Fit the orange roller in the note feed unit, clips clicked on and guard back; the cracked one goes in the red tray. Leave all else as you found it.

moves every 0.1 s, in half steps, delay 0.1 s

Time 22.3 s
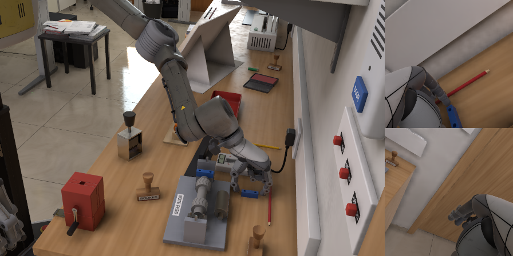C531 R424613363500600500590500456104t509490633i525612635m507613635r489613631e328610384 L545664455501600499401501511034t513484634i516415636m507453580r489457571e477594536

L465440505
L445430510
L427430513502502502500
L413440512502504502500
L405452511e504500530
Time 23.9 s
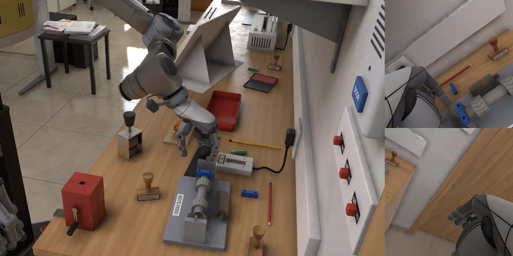C531 R424613363500600500590500456104t509490633i525612635m507613635r489613631e328610384 L509642459501600500401501514034t513484634i516415636m507453580r489457571e479595552

L521518490
L525532488
L521542492500500500500
L510540497
L502530500
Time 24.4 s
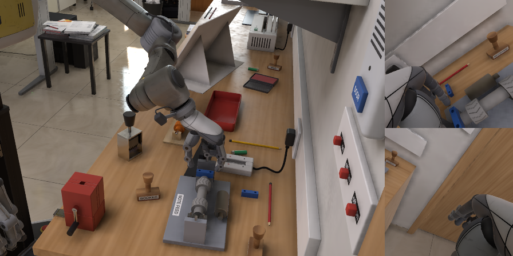C531 R424613363500600500590500456104t509490633i525612635m507613635r489613631e328610384 L514650456500600500401500514034t513484634i516415636m507453580r489457571e478597549

L500514504
hold
hold
Lt500499500i500502500
Lt501496500i500506500
Lt501492500i500509500
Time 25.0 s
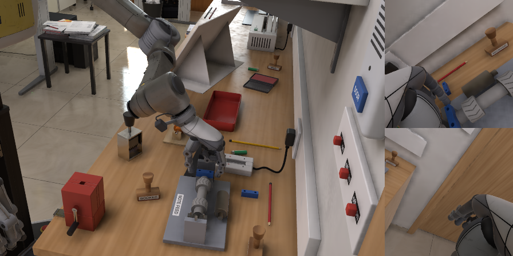C531 R424613363500600500590500456104t509490633i525612635m507613635r489613631e328610384 L514652456500600500401500514031t513483634i516417636m507453580r489457571e477598549

Lt501490500i500506500
Lt500499500
Lt500492498i502513497m500500498r500499499
Lt501480495i503525493m500500496r500500497
Lt502472492i504532490r500500497
Lt502473492i504530490m500500497r500500497
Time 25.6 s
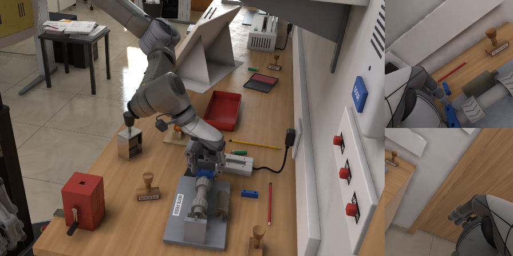C531 R424613363500600500590500456104t509490633i525612635m507613635r489613631e328610384 L515653456500600500401500514022t514476634i516422635m507453577r489457568e477598549

Lt502470491i505533489m500500497r500500497
Lt502470491m500500497r500500497
Lt502471491m500500497r500499497
Lt502471491m500500497r500499497
L498496504t502471491m500500497r500499497
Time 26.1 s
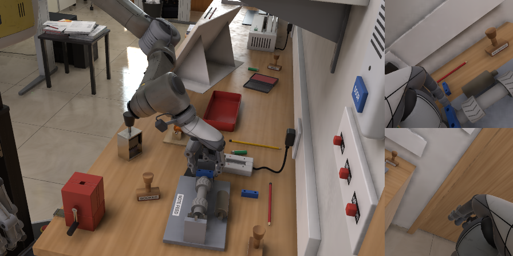C531 R424613363500600500590500456104t509490633i525612635m507613635r489613631e328610384 L514653456500600500401500514022t514476634i515423635m507453572r489456564e477598549

L498484504t502471491m500500497r500499497
L500470504t502471491m500499497e512484499
L508460505t502471491r500499499
L523460510t502470491m500499499r500499499
L551474518t502470491i505531490
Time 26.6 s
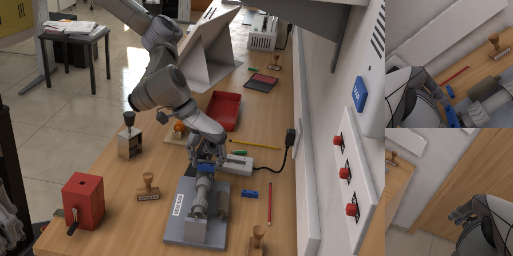C531 R424613363500600500590500456104t509490633i525612635m507613635r489613631e328611384 L516647456500600500401501514023t514477634i515423635m507452568r489454561e479596549

L578496528t502470491
L592520533t502470491
L590540531t502470491e504492500
L582554528t502470491e501498492
L574556526t502470491e495504484
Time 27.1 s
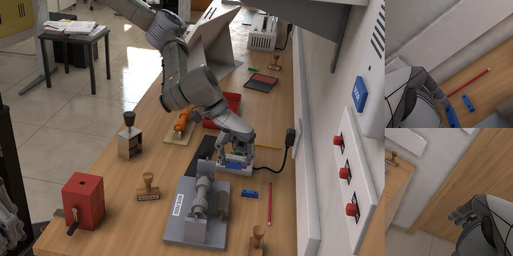C531 R424613363500600500590500456104t509490633i525612635m507613635r489613631e328611384 L538652463499600501401499514023t514477634i515423635m507452568r489454560e482591551

L556546522t502470491
L535530517t502470491
L515514509498498498500t502470491
L504504504t501470491
Lt501470491
